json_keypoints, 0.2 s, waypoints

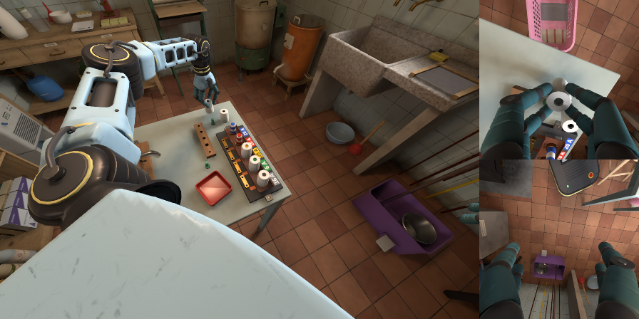R 388 -321 255, 0 0 -100, 38 93 0, 112, tips 19 -66 131, 19 66 131, -19 66 131, -19 -66 131. L 533 512 80, 0 0 -100, 98 -17 -1, 18, tips 18 16 131, 19 -17 130, -19 -17 131, -19 16 130. Base. Head 35 57. Camera 111 41 547, 44 31 -84, 57 -82 0
{"right": {"points": [387.9, -320.3, 374.9, 362.9, -381.6, 255.1, 412.5, -259.6, 254.8], "thumb": [18.6, -65.9, 131.2], "index": [18.6, 65.7, 131.2], "middle": [-18.6, 65.7, 131.2], "ring": [-18.6, -65.7, 131.2]}, "left": {"points": [533.6, 511.3, 199.5, 551.5, 508.3, 79.4, 514.5, 514.9, 79.6], "thumb": [18.4, 16.4, 130.7], "index": [18.6, -17.5, 130.4], "middle": [-18.6, -16.9, 130.8], "ring": [-18.6, 16.1, 130.4]}, "base": [0.0, 0.0, 0.000], "head": [0.610, 0.995]}

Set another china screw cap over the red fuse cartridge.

{"right": {"points": [387.8, -320.7, 374.9, 362.9, -381.8, 255.0, 412.5, -259.8, 254.8]}, "left": {"points": [534.0, 511.2, 213.7, 544.5, 509.5, 93.7, 522.2, 513.5, 93.8], "thumb": [18.4, 8.4, 127.7], "index": [18.6, -4.4, 125.4], "middle": [-18.6, -2.9, 125.8], "ring": [-18.6, 3.1, 125.4]}, "base": [0.1, -0.1, 0.000]}
